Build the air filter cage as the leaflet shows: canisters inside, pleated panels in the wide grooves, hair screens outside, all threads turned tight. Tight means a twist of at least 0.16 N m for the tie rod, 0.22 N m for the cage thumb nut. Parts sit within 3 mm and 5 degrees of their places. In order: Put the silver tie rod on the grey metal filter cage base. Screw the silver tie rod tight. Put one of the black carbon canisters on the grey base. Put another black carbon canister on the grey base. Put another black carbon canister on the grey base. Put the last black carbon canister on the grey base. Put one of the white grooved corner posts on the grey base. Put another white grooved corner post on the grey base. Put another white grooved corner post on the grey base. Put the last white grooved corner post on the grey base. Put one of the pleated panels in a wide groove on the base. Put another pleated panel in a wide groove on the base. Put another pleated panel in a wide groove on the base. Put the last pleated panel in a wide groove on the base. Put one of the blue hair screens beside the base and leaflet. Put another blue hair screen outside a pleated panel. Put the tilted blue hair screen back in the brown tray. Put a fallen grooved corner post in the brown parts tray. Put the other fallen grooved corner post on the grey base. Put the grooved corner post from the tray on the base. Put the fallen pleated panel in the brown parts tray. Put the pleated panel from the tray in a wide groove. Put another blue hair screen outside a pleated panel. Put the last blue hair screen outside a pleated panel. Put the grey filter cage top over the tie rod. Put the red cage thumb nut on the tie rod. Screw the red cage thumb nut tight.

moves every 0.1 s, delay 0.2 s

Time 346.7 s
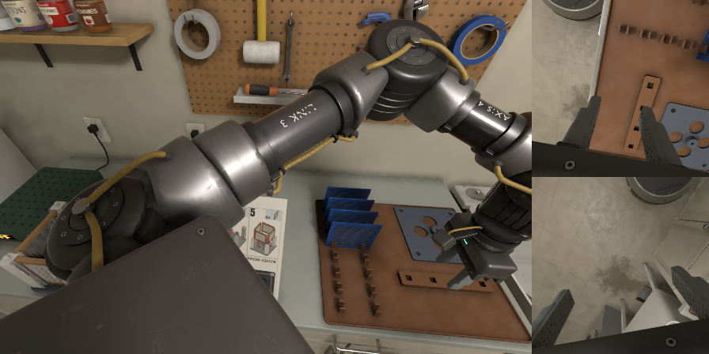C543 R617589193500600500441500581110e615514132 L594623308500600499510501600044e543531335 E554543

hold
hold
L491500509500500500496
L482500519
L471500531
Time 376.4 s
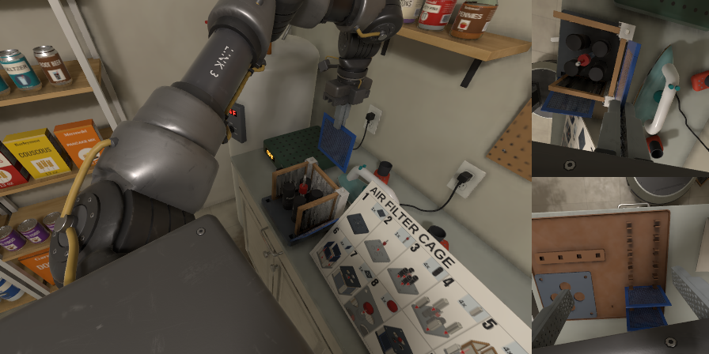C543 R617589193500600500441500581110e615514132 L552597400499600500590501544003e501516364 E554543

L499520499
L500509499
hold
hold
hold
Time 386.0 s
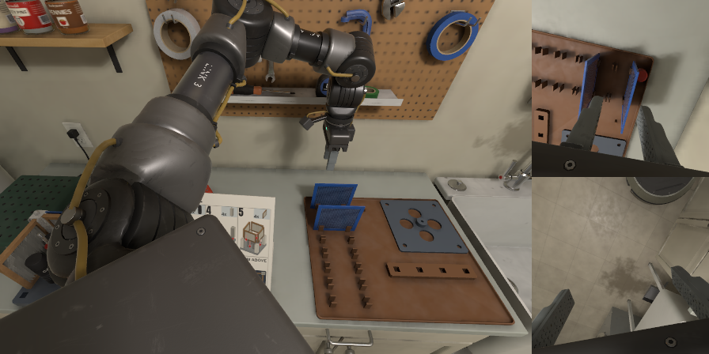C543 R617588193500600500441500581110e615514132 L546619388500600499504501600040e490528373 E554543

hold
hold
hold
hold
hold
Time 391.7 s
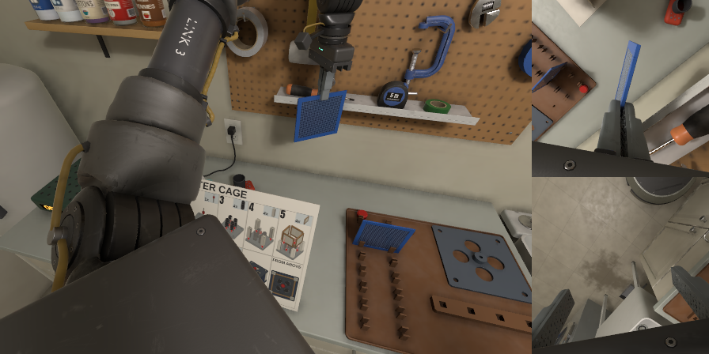C543 R617588193500600500441500581110e617513136 L537570399500600500465500594003e484500360 E554543

B500500578
L498500500 B500500580
R499500500 B500500582
B500500582
B500500582
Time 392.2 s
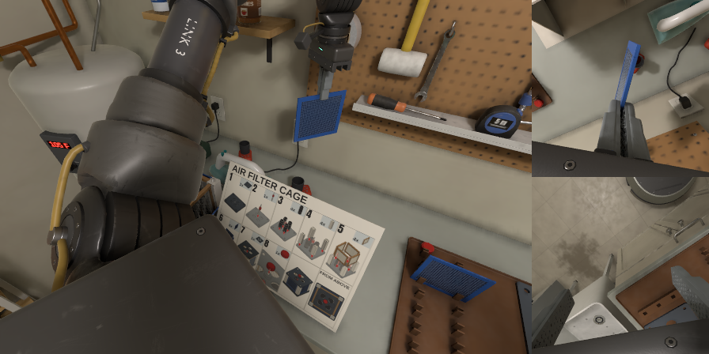C543 R617589193500600500441500581110e618513136 L536571399500600500465500594003e483500360 E554543

B500500581
B500500579
B500500575
B500500571
B500500568
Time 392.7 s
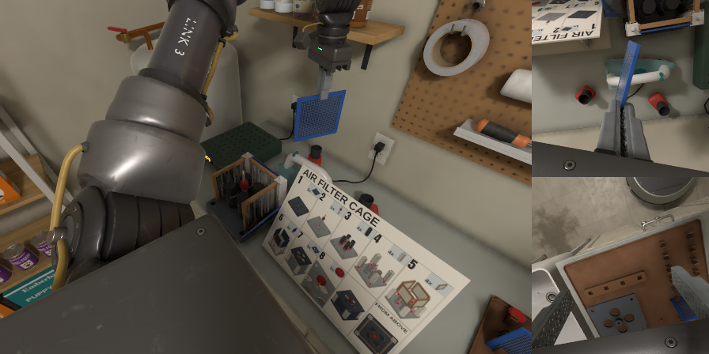C543 R617589193500600500441500581110e618513136 L536571399500600500465501594003e483500360 E554543

B500500561
L501500499 B500500555
B500500549
L501499499 B500500542
R500500499 B500500534
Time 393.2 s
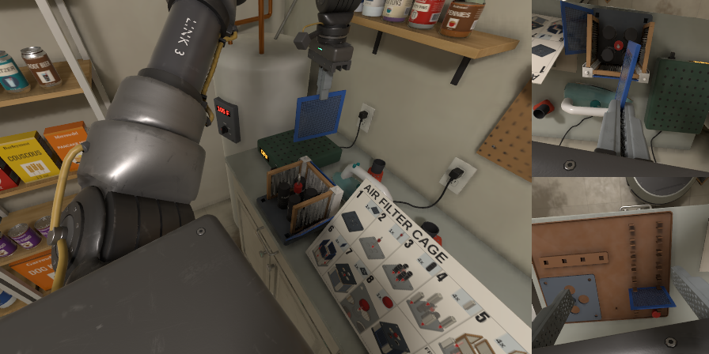C543 R617588193500600500441500581110e617513135 L537571399500600500465501594003e485500360 E554543

R500500498 L501499499 B500500527
B500500517
R500500498 L502500499 B500500509
hold
hold
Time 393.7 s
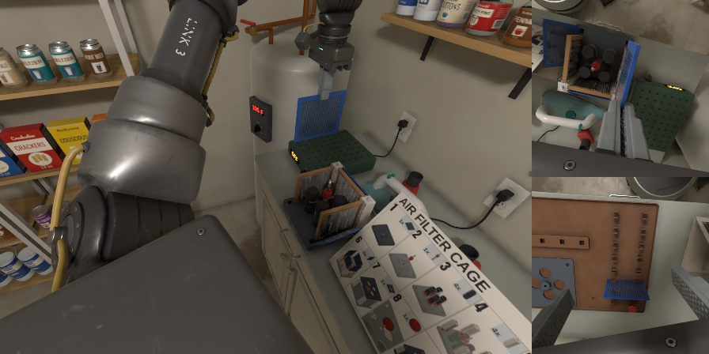C543 R617588193500600500441500581110e616513132 L537571399500600500465501594003e488500360 E554543

L500499499
hold
hold
hold
hold
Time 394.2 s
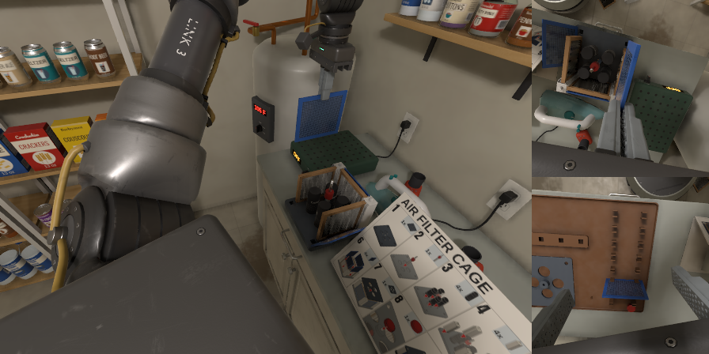C543 R617589193500600500441500581110e615514132 L537570399500600500465500594003e488500360 E554543

hold
L503508503
L506519507500501500500
L510532512500502500500
L513541515501502500500
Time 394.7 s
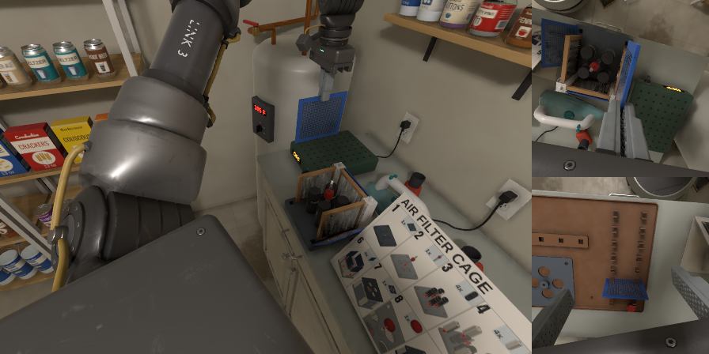C543 R617589193500600500441500581110e615514132 L538574400500600500466500594003e490502361 E554543

L513548514
L511550511
L506547506
L502540502
L499529500
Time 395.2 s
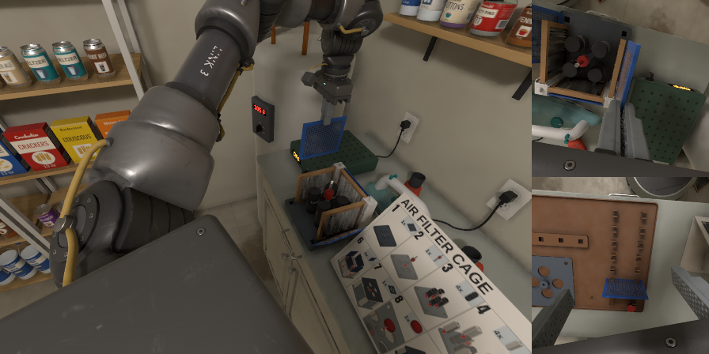C543 R617589193500600500441500581110e615514132 L544597405500600500467500595003e495516367 E554543

L499520500
L500509500
hold
L500500499
hold
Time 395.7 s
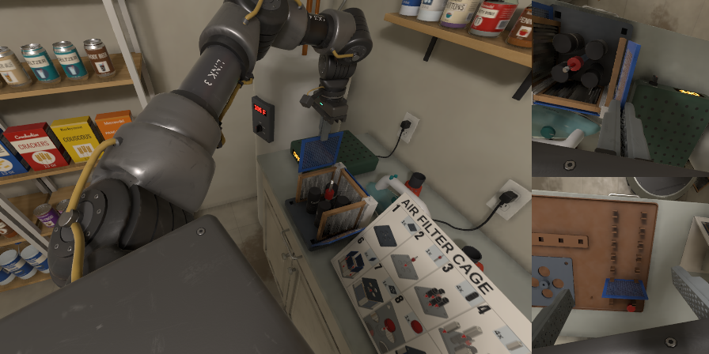C543 R617588193500600500441500581110e615514132 L544606406500600500467500595003e494522369 E554543

hold
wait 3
L499500500
hold
hold
hold
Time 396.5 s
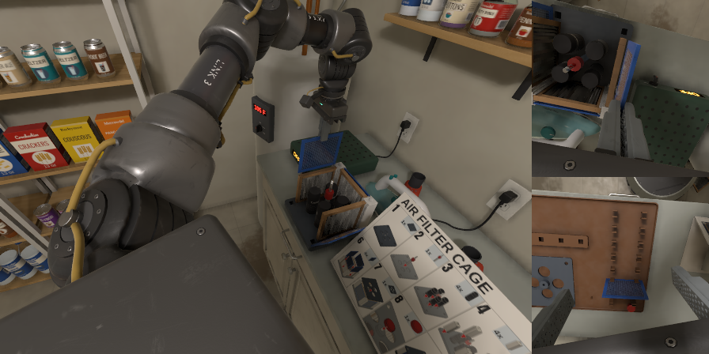C543 R617589193500600500441500581110e615514132 L543607406500600500467500595003e494522370 E554543

hold
L500500501500501500500
L500501501
L500503500
L500504500
L500505500
L500505500
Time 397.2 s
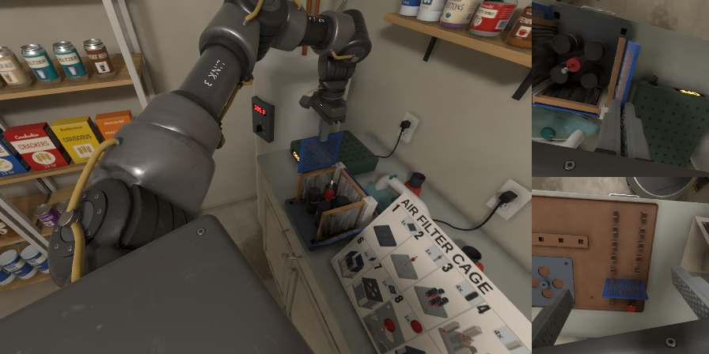C543 R617589193500600500441500581110e615514132 L544608406500600500468500595003e494522370 E554543

L500504500
L500503500
hold
hold
hold
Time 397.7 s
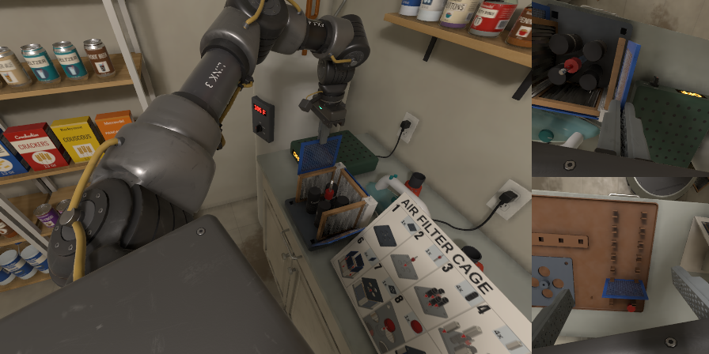C543 R617588193500600500441500581110e615514132 L544610406500600500468500595003e494524370 E554543

L500510500e499511504
L500521500e499521507
L499532500e500524507
L500535500e501524506
L500536500e500527506
L500535500
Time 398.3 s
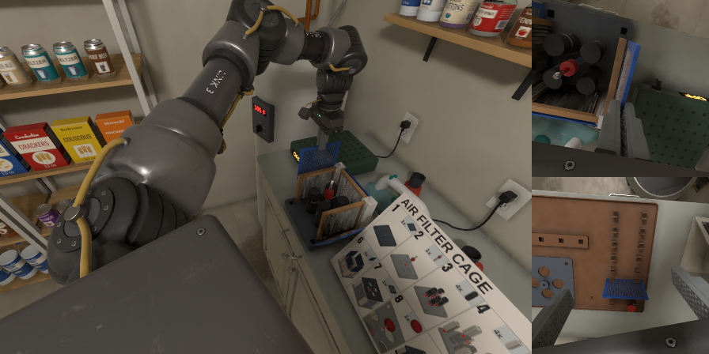C543 R617588193500600500441500581110e615514132 L544619406500600500468500595003e495532373 E554543

L500532500
L500527500
L500518499
L500511499e498511502
hold
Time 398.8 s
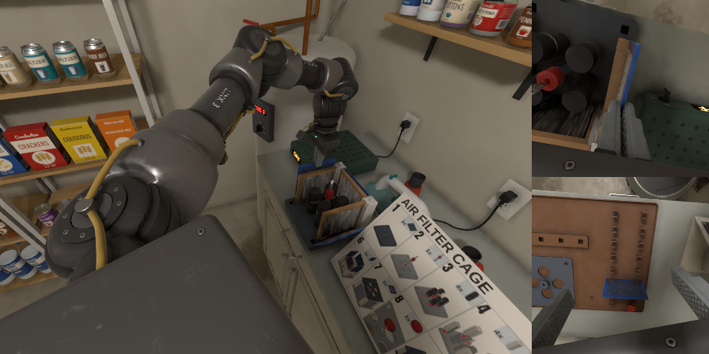C543 R617588193500600500441500581110e615514132 L543635406500600500468500595003e495543374 E554543

L499501500
hold
L500500500
hold
L500500500500500500510
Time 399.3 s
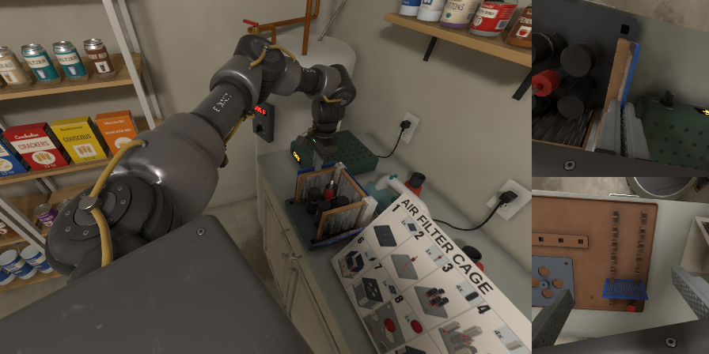C543 R617588193500600500441500581110e615514132 L543637406500600500468500595003e495545375 E554543

L500500500500500500509
hold
hold
L500494500
L500484500
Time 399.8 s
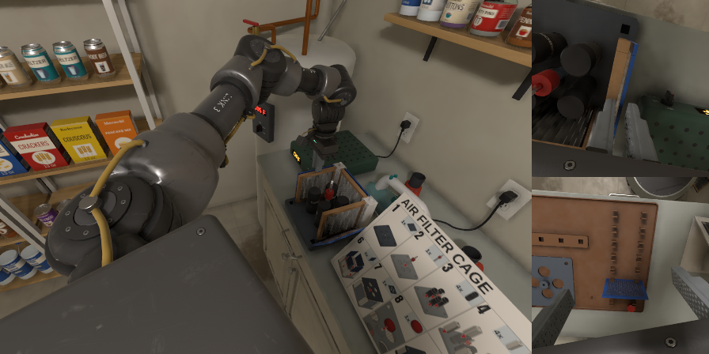C543 R617588193500600500441500581110e615514132 L544637406500600500468500595012e495545374 E554543

L500469499
L501455497500502500500
L503447492499505500528
L506445485499509500500
L511450475500511500500e501461490
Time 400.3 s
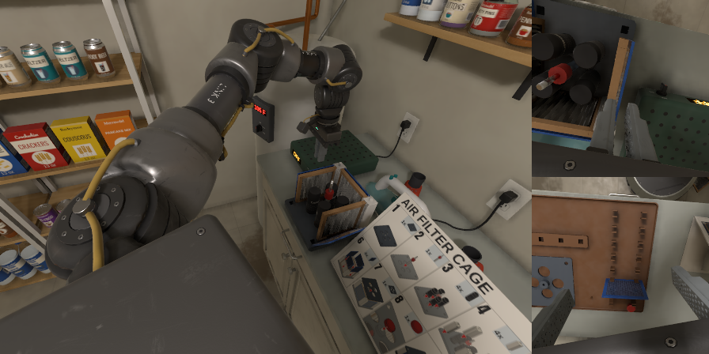C543 R617588193500600500441500581110e615514132 L544620405500600500471500596012e493535374 E554543

L516458465500512501500e503463488
L520469456500513501500e507468487
L523480450500513500500e510474487
L524491447499512500500
L524497446499512500500
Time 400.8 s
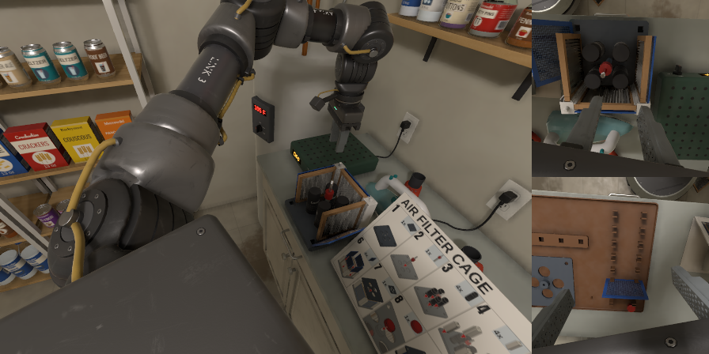C543 R617589193500600500441500581110e615514132 L553601387500600501492499600040e495518368 E554543

L523500448499513500500
L523500450499513500500
L519500458499511500500e519495489
L514500469499508500500e515495490
L508500482500505500500
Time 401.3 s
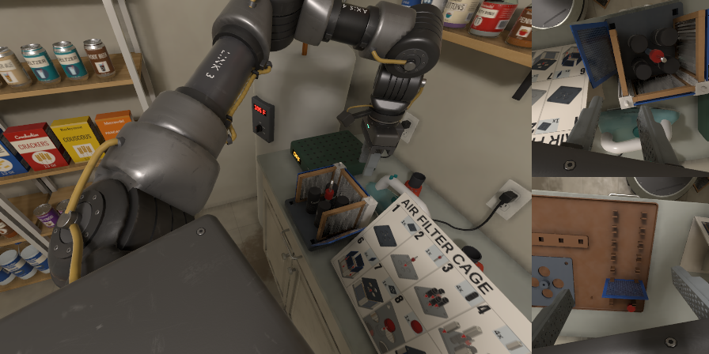C543 R617588193500600500441500581110e615514132 L564600361500600500514500599040e504515363 E554543

L503500493
hold
hold
hold
hold
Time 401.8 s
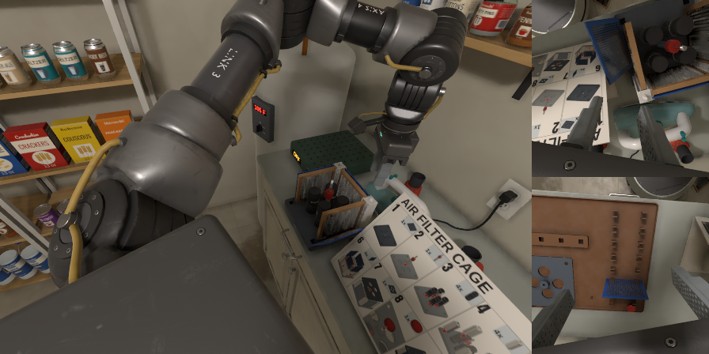C543 R617588193500600500441500581110e615514132 L566600356500600500518500598040e507514361 E554543

B500500496
B500500488
B500500477
R500500499 L501500499 B500500468
B500500461
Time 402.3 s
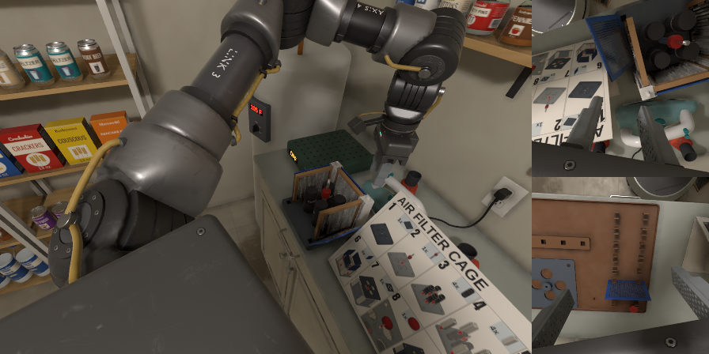C543 R617588193500600500441500581110e615513132 L566600356500600500518500598040e507514361 E554543

R500500498 L501499498 B500500453
R500500498 L501499498 B500500446
B500500439
B500500434
B500500429
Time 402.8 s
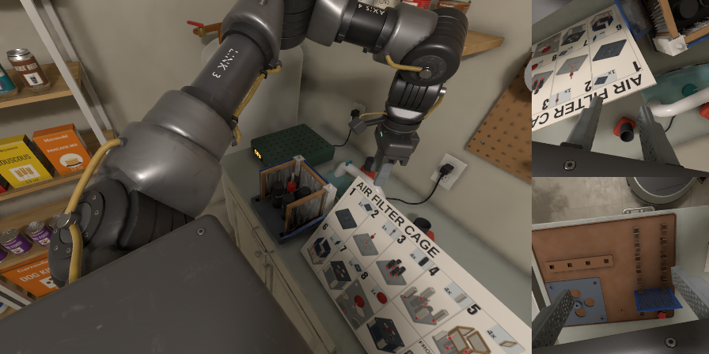C543 R617588192500600500441500581110e615514132 L566600356500600500518500598040e507514361 E554543

R500500499 B500500425
B500500422
L500500499500501500500 B500500421
B500500418
B500500419
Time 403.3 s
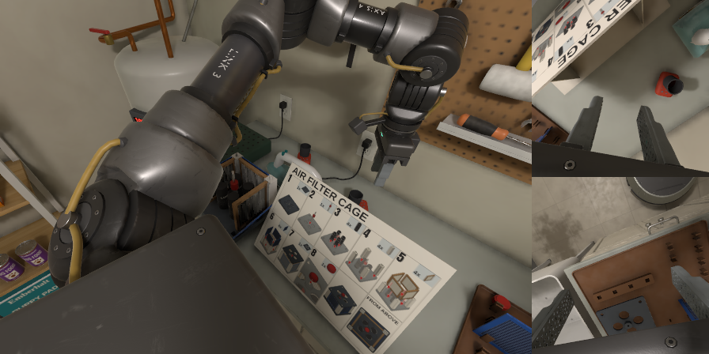C543 R617588192500600500441500581110e615514132 L566600356500600500518500598040e507514361 E554543

B500500419
R499500499 B500500422
B500500424
B500500430
R499499501 B500500435
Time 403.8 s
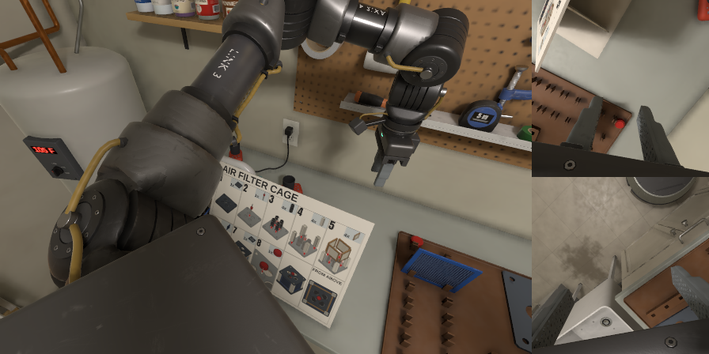C543 R617588192500600500441500581110e615514132 L566600356500600500519500598040e507514361 E554543

B500500441
B500500448
L499500501 B500500454
R500500501 L499500501 B500500463
B500500471
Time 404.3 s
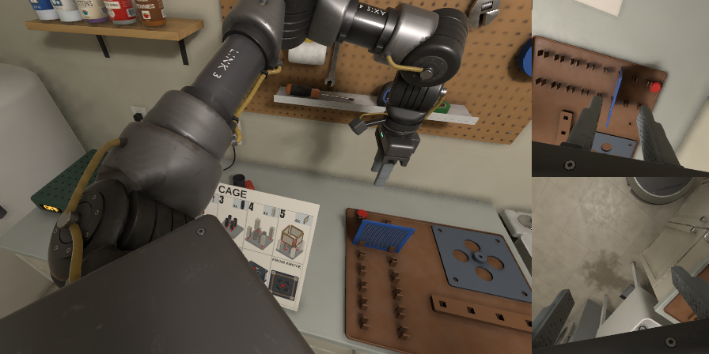C543 R617588192500600500441500581110e615514132 L567600356500600500519500598040e507514361 E554543

L498500501 B500500480
B500500489
R499499502 L498500502500499500500
hold
hold
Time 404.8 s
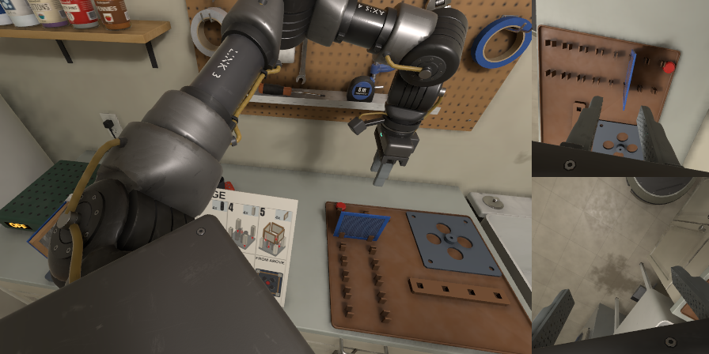C543 R617588193500600500441500581110e615514132 L566600356500600500518500598040e507514361 E554543

hold
hold
L497512500500499500500
L493526502
L489541504500498500500
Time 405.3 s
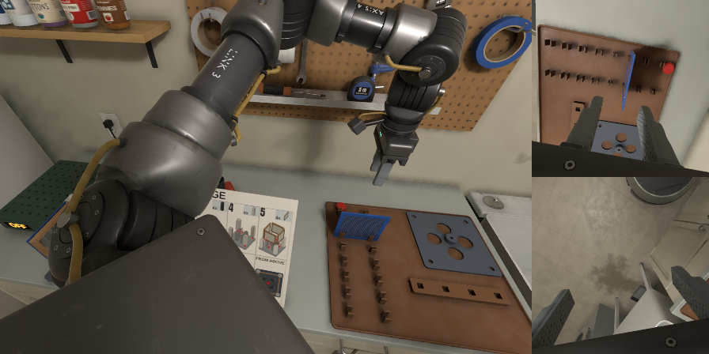C543 R617588193500600500441500581110e615514132 L566602357500600500517500598040e507515362 E554543

L487547505500497500500
L488542503
L492529501500498499500e496515507
L496514500
hold
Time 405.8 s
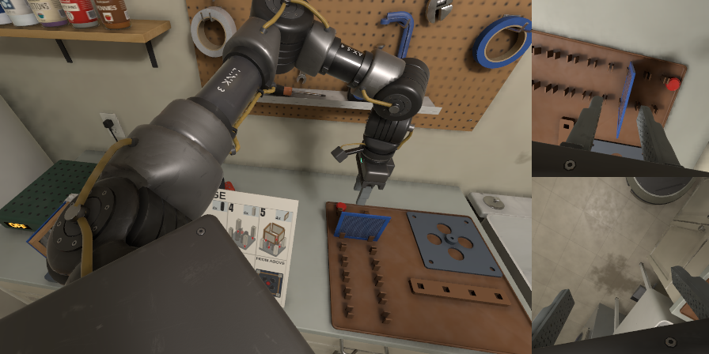C543 R617588193500600500441500581110e615513132 L560621358500600500514500599040e505527367 E554543

hold
L500500500
hold
hold
hold
